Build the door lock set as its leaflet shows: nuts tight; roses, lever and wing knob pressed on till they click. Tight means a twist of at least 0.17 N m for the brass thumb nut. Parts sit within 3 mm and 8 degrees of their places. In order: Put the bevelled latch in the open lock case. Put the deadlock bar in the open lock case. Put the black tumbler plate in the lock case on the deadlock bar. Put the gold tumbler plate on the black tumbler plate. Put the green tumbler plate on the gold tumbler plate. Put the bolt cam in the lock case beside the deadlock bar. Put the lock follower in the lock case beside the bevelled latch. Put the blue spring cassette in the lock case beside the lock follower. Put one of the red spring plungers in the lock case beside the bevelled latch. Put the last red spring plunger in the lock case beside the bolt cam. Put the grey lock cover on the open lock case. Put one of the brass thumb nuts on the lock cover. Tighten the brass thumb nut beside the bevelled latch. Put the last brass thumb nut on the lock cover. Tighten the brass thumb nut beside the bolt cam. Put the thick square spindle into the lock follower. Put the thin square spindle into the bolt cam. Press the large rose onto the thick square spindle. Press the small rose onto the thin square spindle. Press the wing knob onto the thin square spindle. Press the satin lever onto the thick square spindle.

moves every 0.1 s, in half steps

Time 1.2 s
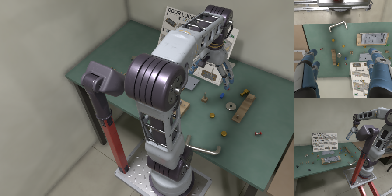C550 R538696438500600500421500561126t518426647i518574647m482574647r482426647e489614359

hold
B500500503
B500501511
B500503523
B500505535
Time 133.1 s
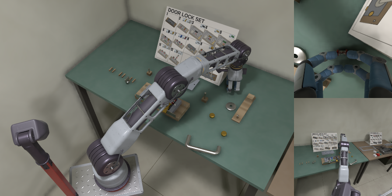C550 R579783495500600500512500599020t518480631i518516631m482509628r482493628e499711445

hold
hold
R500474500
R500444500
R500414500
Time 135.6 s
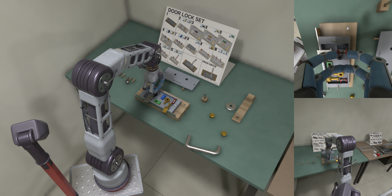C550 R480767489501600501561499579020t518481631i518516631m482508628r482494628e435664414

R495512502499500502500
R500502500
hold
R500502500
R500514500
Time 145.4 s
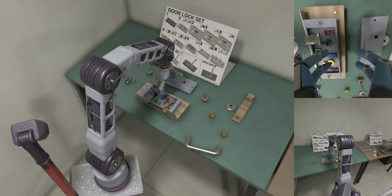C550 R495764489500600501562499579065t519459642i518540641m482540641r482460641e440666418

R507490510t500495505i500506506m500506506r500493506
R509492515500498500500t500490505i500510505m500509505r500490505
R510498517t500489503i500510502m500510502r500490502
R513500519t500489500i500510500m500510500r500490500
R513500519t500489500i500511500m500511500r500489500
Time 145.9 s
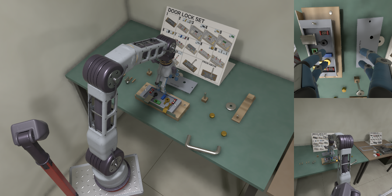C550 R497762492500600501561499579089t519447647i518552646m482552647r482448647e443667421

R513500519500498500500t500489500i500511500m500512500r500489500
R512500518t500489500i500512500m500512500r500488500
R513498519t500489500i500512500m500511500r500489500
R512500518t500492501i500511500m500511500r500489500
R513502519t500493500
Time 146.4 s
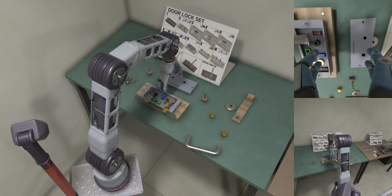C550 R500762497500600501560499580125t519430647i518571646m482571647r482429647e446669426

R512500518500498500500
R513500519
R511500520
R513500521
R512500518500498500500
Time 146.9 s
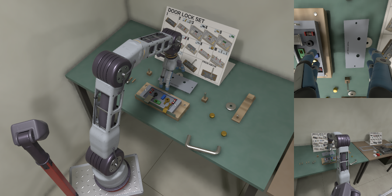C550 R504762502500600501560499580126t519426646i518574647m482574647r482426647e449671430

R513500519
R512500518
R513500519
R513500519500498500500
R514502522
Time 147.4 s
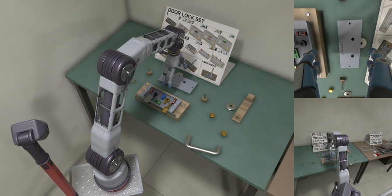C550 R507762507500600500559500581126t519426646i518574647m482574647r482426647e452673434

R514506522
R516514524
R517526525500498500500
R513540519
R507544510
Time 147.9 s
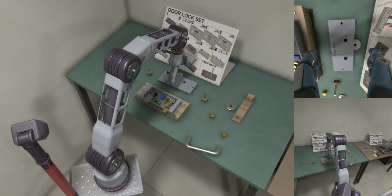C550 R511766512500600500558500582126t519426647i518574647m482574647r482426647e456677440

R501530503
R499514502
R500502500
hold
hold
hold
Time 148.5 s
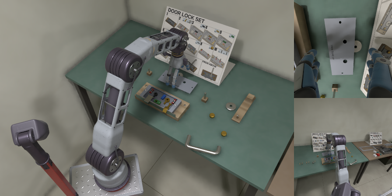C550 R511772513500600500558500582126t519426647i518574647m482574647r482426647e457678441

R500520500
R499538502
R499548502
R500540500
R500526500
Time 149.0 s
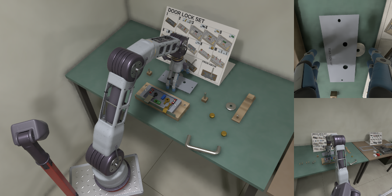C550 R511780513500600500558500582126t519426647i518574647m482574647r482426647e459680444

hold
hold
hold
R499500497t500504500i500496500m500496500r500503500
Rt500508500i500493500m500493500r500507500
R497500497t500510500i500490500m500490500r500510500
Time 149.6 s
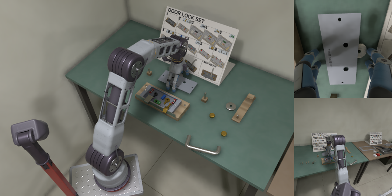C550 R511781513500600500558500582121t519432647i518569647m482569647r482431647e459680444

R497500497t500510500i500490500m500490500r500510500
R497500497t500509500i500489500m500490500r500510500
R499500497t500507500i500489500m500490500r500510500
Rt500505500i500489500m500490500r500510500
Rt500505500i500489500m500490500r500510500
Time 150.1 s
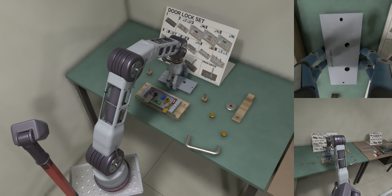C550 R510781512500600500558500582094t519444647i518554647m482554647r482446647e458679443

Rt500506500i500488498m500490500r500511500
Rt500507500i500489495m500490496r500511496
Rt500508499i500501500m500498498r500498499
Rt500498500i500495500m500499500r500502500
Rt500504500i500483500m500487501r500514501
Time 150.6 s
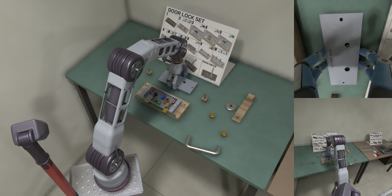C550 R510781512500600500558500582083t519449647i518547645m482548646r482450646e458679443

Rt500512500i500469496m500474499r500526499
Rt500521499i500466493m500469496r500533496
Ri500468494r500534496
Ri500469494m500472496
hold
R500498500
R500486500
R500474500
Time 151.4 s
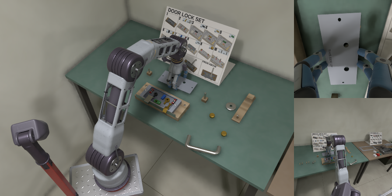C550 R510780512500600500558500582079t519449647i518544645m482545646r482450646e458679443

R500468500
R500470500
R500480500
R500490500
hold
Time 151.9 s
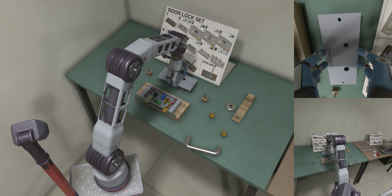C550 R510775512500600500558500582079t519449647i518544645m482545646r482450646e457678441

hold
R500482500
R499462497
R493446490
R486444478
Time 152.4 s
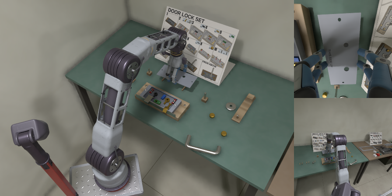C550 R509767511500600500558500582079t519449647i518544645m482545646r482450646e455676439

R475456463498502499500
R466476448498504499500
R462490442499506502500
R461494439
R461498439500504500500
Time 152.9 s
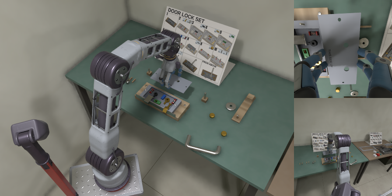C550 R500762497500600500560500580079t519449647i518544645m482545646r482450646e447670427

R462500442500504500500
R472506455
R482510472498502499500
R490508487498502499500
hold
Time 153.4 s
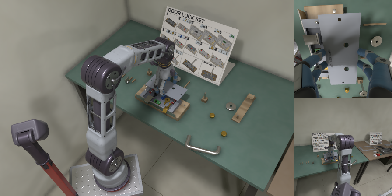C550 R495764489501600500562500578079t519449647i518544645m482545646r482450646e441666419

hold
R500498500
R497498497
R489500484
R478502471
R471502461
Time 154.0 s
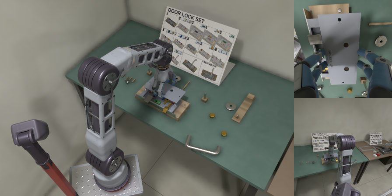C550 R493764486500600500562500578079t519449647i518544645m482545646r482450646e439665417

R468502458
R473506462499500502500
R480510471
R489508486
hold
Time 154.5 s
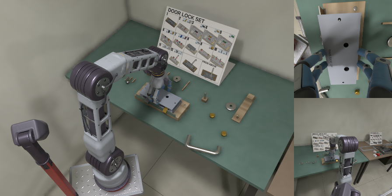C550 R487766478500600500562500578079t519449647i518544645m482545646r482450646e434664410

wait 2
R500500500
R500502500
R500506500
R500508500
R500510500
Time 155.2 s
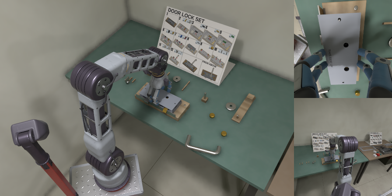C550 R487768478500600499562501578079t519449647i518544645m482545646r482450646e435664411

R500510500
R500506500
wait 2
R500500500t500515500i500476497m500479498r500525498
Rt500505500i500492500m500493500r500509500
Rt500499500i500500501m500500501r500499500
Ri500500501m500501500
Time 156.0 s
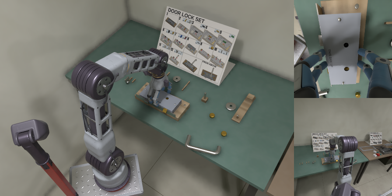C550 R487769478500600499562501578080t519449647i518545646m482546647r482449646e435664411

Rt500499500i500500501r500499500
Rt500499500i500501500
Rt500497500i500503500m500503500r500497500
Rt500495500i500508500m500508500r500494500
Rt500495500i500510500m500510500r500494500
Rt500498500r500497500
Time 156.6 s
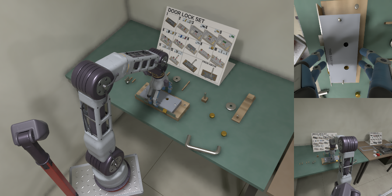C550 R487769478500600499562501578093t519443647i518552647m482553647r482444646e435664411

hold
Rt500501500m500501500r500501500
hold
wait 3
R507476494t500504500i500496500m500497500r500505500
R519456487502496501500t500507500i500493500m500493500r500508500
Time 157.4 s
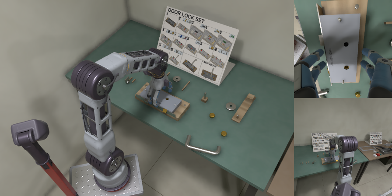C550 R487768478500600499562501578096t519444647i518556647m482556647r482444646e435664411

R543460471502490501500t500510500i500490500m500490500r500511500
R566482455500486500500t500509500i500489498m500489498r500511497
R580494443500484500500t500507499i500488493m500489494r500512493
R582498442500484500500t500505497i500488488m500489489r500511488
R582500442498482499500t500505494i500489486m500489486r500510487
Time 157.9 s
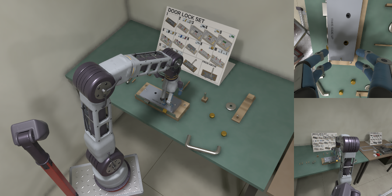C550 R503762466499600501553500585065t519457646i518538640m482539641r482463639e437664408

R581500444499482497500t500506492i500491491m500490490r500510492
R582500442499482497500t500508489m500490495r500504496
R582500442500482500500t500509490i500497499m500496499r500503499
R582502442500482500500t500509493i500496499m500497499r500504499
R581500444498484499500t500507497m500498500
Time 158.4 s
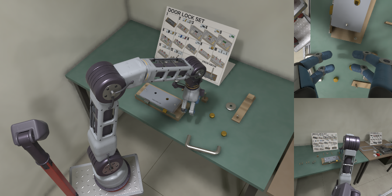C550 R524762451499600501538500592043t519470631i518528631m482527631r482472631e447666409

R581500444499484497500t500499504i500496499m500495498r500504499
R581500444499484497500t500499503i500491497m500490496r500509497
R582500442500482500500t500497499i500499500m500500499r500501500
R583500445500482500500t500502496m500503501r500498501
R583502445500482500500t500502497
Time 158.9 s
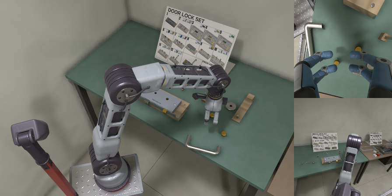C550 R543762438499600500525500597036t519470632i518522629m482522629r482478629e460670409

R579506445499484497500i500502501r500498501
R567524453498486499500t500503500i500499500m500499500r500501500
R550542465498490499500i500501500m500500501r500499500
R529556480500494500500r500499500
R510554491501498498500m500501500r500499500
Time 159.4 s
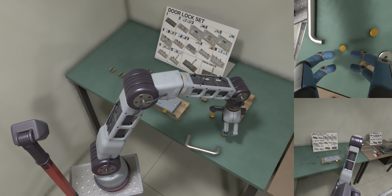C550 R561770425499600500513500599035t519474630i518525630m482525631r482474631e474675407

R501534498
R499512502
hold
hold
R504520500
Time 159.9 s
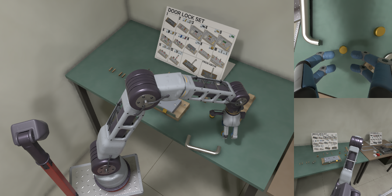C550 R561774425500600500513500599035t519474631i518526630m482525630r482474631e475676407

R506538501
R506546501
R502538501
R500526500
hold
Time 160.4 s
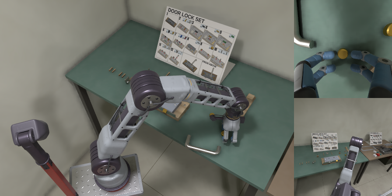C550 R562784425500600500513500599035t519474631i518526630m482525630r482474631e479678408

hold
hold
Rt500504500i500497500m500497500r500504500
Rt500505500i500495500m500495500r500505500
Rr500505500
Rt500503500i500495500m500495500r500505500
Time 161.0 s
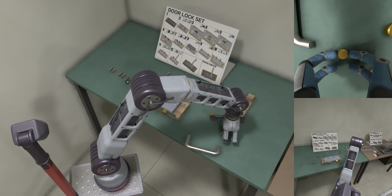C550 R562784425500600500513500599026t519479631i518521630m482521630r482479631e479678408

Ri500495500m500495500r500505500
Rt500502500i500495500m500495500r500505500
Rt499500500i500500501m500495500r500505500
Rt500498500i500501500m500495500r500505500
Rm500495500r500505500
